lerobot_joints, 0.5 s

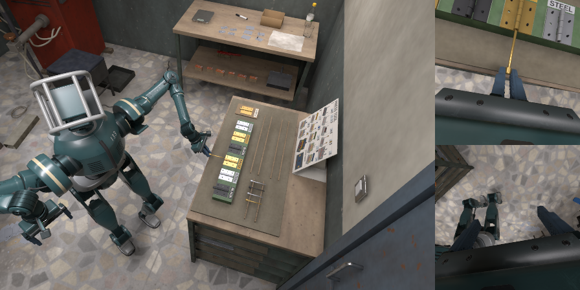R joints 19 118 15 126 -47 100 -141, 257 -328 350, 0 0 -100, 0 -100 0, 110. L joints 91 103 -118 133 -144 55 71, 355 439 59, 53 21 -82, 36 -93 0, 10. Torso joints 419. Base. Camera 888 -287 1317, -33 51 -79, 80 60 5
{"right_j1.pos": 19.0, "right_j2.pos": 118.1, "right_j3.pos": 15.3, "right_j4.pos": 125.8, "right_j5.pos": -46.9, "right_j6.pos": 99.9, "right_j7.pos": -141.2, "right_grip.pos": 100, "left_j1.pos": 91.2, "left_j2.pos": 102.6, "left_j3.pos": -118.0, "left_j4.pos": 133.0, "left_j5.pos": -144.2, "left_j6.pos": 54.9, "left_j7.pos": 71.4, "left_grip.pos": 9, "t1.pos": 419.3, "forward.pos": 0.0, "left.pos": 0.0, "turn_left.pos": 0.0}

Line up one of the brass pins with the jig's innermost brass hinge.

{"right_j1.pos": 19.0, "right_j2.pos": 118.1, "right_j3.pos": 15.3, "right_j4.pos": 125.8, "right_j5.pos": -46.9, "right_j6.pos": 99.9, "right_j7.pos": -141.2, "right_grip.pos": 100, "left_j1.pos": 90.7, "left_j2.pos": 100.0, "left_j3.pos": -119.0, "left_j4.pos": 131.1, "left_j5.pos": -145.5, "left_j6.pos": 54.9, "left_j7.pos": 74.1, "left_grip.pos": 0, "t1.pos": 419.3, "forward.pos": 0.2, "left.pos": 0.1, "turn_left.pos": 0.0}
